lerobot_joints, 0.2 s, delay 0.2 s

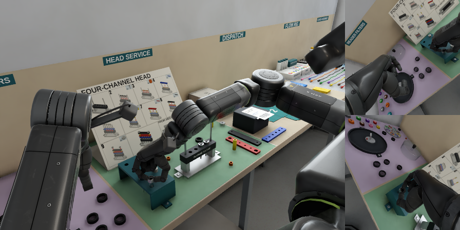R joints 109 -1 -92 89 69 -66 67, 466 191 929, -5 8 -100, 85 53 0, 6, tips 18 31 106, 18 61 108, 6 44 64, -10 41 58, -21 40 52. L joints 129 81 -88 113 92 -83 23, 440 371 1052, 0 0 -100, -98 17 0, 17, tips 17 -24 107, 17 -69 108, 6 -44 74, -10 -40 66, -21 -39 60. Torso joints 195. Base. Camera -2 487 1390, 70 -57 -43, -65 -76 -4
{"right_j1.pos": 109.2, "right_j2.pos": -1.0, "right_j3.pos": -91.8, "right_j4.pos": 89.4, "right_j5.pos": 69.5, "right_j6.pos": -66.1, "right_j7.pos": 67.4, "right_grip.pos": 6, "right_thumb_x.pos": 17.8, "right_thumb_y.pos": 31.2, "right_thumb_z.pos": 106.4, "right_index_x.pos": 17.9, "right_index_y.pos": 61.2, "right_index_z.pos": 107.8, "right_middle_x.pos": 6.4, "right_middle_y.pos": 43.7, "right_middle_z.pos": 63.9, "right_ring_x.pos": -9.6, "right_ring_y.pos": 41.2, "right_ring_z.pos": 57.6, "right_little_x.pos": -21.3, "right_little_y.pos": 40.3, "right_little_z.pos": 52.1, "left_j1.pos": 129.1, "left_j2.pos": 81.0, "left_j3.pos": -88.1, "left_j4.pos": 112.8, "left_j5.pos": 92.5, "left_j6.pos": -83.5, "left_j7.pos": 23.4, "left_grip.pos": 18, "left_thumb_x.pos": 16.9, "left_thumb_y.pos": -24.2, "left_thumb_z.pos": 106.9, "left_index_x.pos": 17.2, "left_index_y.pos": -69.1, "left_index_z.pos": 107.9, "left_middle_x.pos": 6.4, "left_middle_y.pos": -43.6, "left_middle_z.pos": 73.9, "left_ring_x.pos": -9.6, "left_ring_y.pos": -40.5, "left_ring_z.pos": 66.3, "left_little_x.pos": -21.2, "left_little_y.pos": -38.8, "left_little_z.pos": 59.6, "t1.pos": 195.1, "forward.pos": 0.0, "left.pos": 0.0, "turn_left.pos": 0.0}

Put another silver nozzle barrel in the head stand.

{"right_j1.pos": 117.1, "right_j2.pos": 1.6, "right_j3.pos": -85.1, "right_j4.pos": 91.2, "right_j5.pos": 77.7, "right_j6.pos": -73.7, "right_j7.pos": 67.0, "right_grip.pos": 0, "right_thumb_x.pos": 17.7, "right_thumb_y.pos": 35.2, "right_thumb_z.pos": 104.4, "right_index_x.pos": 19.1, "right_index_y.pos": 55.2, "right_index_z.pos": 105.0, "right_middle_x.pos": 6.4, "right_middle_y.pos": 44.7, "right_middle_z.pos": 62.6, "right_ring_x.pos": -10.1, "right_ring_y.pos": 41.7, "right_ring_z.pos": 56.4, "right_little_x.pos": -21.1, "right_little_y.pos": 40.7, "right_little_z.pos": 51.9, "left_j1.pos": 128.7, "left_j2.pos": 81.0, "left_j3.pos": -88.4, "left_j4.pos": 113.0, "left_j5.pos": 92.3, "left_j6.pos": -83.1, "left_j7.pos": 23.4, "left_grip.pos": 18, "left_thumb_x.pos": 16.8, "left_thumb_y.pos": -24.2, "left_thumb_z.pos": 106.9, "left_index_x.pos": 17.1, "left_index_y.pos": -69.2, "left_index_z.pos": 108.0, "left_middle_x.pos": 6.4, "left_middle_y.pos": -43.6, "left_middle_z.pos": 74.1, "left_ring_x.pos": -9.6, "left_ring_y.pos": -40.5, "left_ring_z.pos": 66.4, "left_little_x.pos": -20.7, "left_little_y.pos": -38.9, "left_little_z.pos": 58.8, "t1.pos": 197.1, "forward.pos": 0.0, "left.pos": 0.0, "turn_left.pos": 0.0}
